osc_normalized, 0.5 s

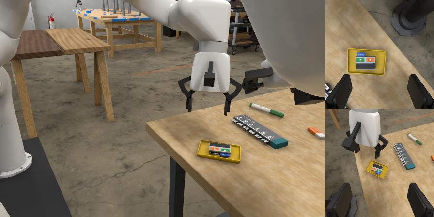R 527 -177 268, 33 75 -57, 91 -41 -1, 89. L 551 17 133, -20 -22 -95, -71 70 -1, 89. Camera 86 -466 435, 50 76 -42, 84 -54 1

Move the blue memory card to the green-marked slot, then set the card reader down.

[0.000, 0.001, 0.000, 0.000, 0.000, 0.000, -1.00, -0.013, 0.007, 0.022, 0.000, 0.000, 0.000, -1.00]
